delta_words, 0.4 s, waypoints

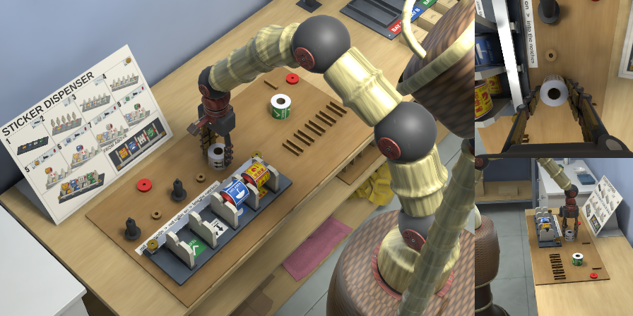R -60 1438 1144, 0 100 0, -73 0 68, 56. Base. Camera 1492, 0 79 62, 100 1 0

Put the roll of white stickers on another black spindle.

R left 9 up 63 near 10 tipaway 0 close 9
